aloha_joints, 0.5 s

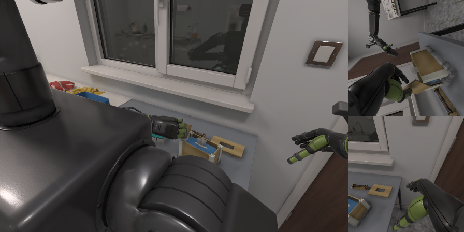R joints -6 65 31 105 87 -72 28, 437 -427 204, 13 56 -82, 98 -22 1, 96, tips 15 -12 123, 21 106 124, 4 106 125, -13 107 122, -28 104 102. L joints 57 36 -82 128 6 -40 -12, 434 -57 150, 88 -26 -40, 24 96 -10, 5, tips 15 -32 125, 16 -61 126, 7 -44 75, -10 -41 66, -21 -39 59. Torso joints 351. Base. Camera -67 -248 541, 78 35 -52, 43 -90 3
[1.001, 0.622, -1.424, 2.230, 0.100, -0.693, -0.205, 0.05, 0.015, -0.032, 0.125, 0.016, -0.061, 0.126, 0.007, -0.044, 0.075, -0.010, -0.041, 0.066, -0.021, -0.039, 0.059, -0.101, 1.130, 0.546, 1.832, 1.526, -1.261, 0.487, 1.00, 0.015, -0.012, 0.123, 0.021, 0.106, 0.124, 0.004, 0.106, 0.125, -0.013, 0.107, 0.122, -0.028, 0.104, 0.102, 0.351, 0.000, 0.000, 0.000]

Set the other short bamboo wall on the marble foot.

[1.000, 0.620, -1.425, 2.213, 0.100, -0.677, -0.207, 0.00, 0.015, -0.038, 0.125, 0.016, -0.056, 0.126, 0.006, -0.044, 0.075, -0.010, -0.041, 0.066, -0.021, -0.039, 0.060, -0.101, 1.130, 0.547, 1.831, 1.526, -1.261, 0.487, 1.00, 0.015, -0.012, 0.123, 0.021, 0.106, 0.124, 0.004, 0.106, 0.125, -0.013, 0.107, 0.122, -0.028, 0.104, 0.102, 0.351, 0.000, 0.000, 0.000]
